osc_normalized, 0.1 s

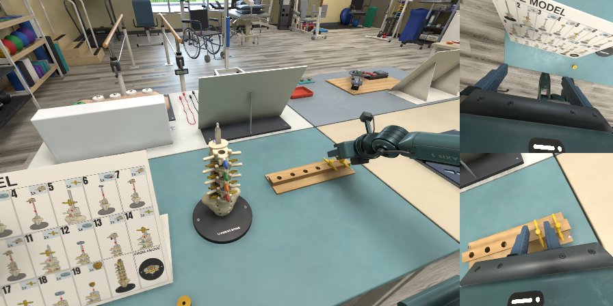R 538 -539 85, 70 -9 -71, -12 -99 1, 30. L 361 299 380, 0 0 -100, 0 -100 0, 110. Base. Head -18 38. Camera 111 -27 526, 75 -24 -62, -31 -95 0

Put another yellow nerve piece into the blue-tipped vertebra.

[0.004, 0.002, -0.012, 0.000, -0.001, -0.006, 0.45, 0.000, 0.000, 0.000, 0.000, 0.000, 0.000, -1.00, 0.000, 0.000, 0.000, 0.000, 0.000]
